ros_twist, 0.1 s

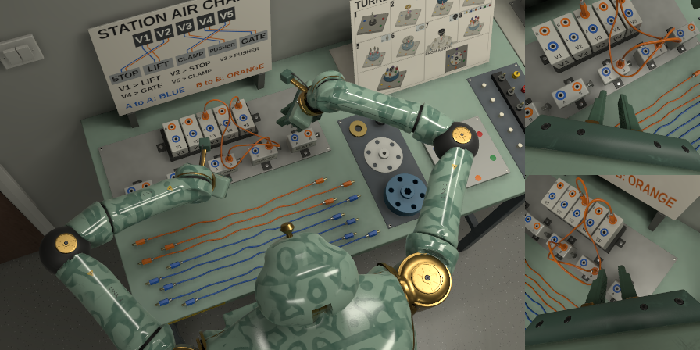R 600 -179 124, 32 35 -88, 74 -67 1, 22. L 515 39 98, 36 -30 -88, -66 -75 -1, 22. Base. Camera -51 175 1461, 36 -17 -92, -36 -93 3

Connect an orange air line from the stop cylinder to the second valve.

right_twist: {linear: {x: -0.136, y: -0.107, z: 0.015}, angular: {x: -0.75, y: 0.55, z: 0.58}}
right_gripper: {position: 0.022}
left_twist: {linear: {x: -0.063, y: 0.149, z: -0.013}, angular: {x: 0.75, y: 0.67, z: -0.59}}
left_gripper: {position: 0.022}
cmd_vel: {linear: {x: 0.000, y: 0.000}, angular: {z: 0.00}}
